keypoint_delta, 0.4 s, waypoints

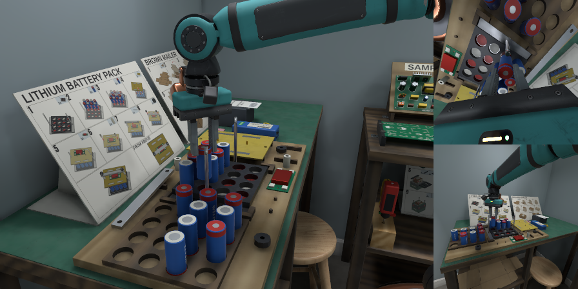R -30 279 664, 0 100 0, -90 0 -44, 31. Camera 1217, 0 38 92, 100 1 0

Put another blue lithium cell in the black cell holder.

R500517500494500496507500503
